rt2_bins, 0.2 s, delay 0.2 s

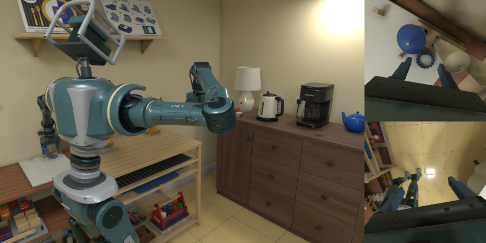R 299 -335 409, 0 0 -100, 0 -100 0, 110. L 163 758 42, 0 0 -100, 100 6 0, 66. Base. Camera -480 -862 696, 75 60 -28, 62 -78 -2

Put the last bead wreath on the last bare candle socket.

0 128 128 128 128 128 128 0 128 128 128 130 127 128 102 128 128 128
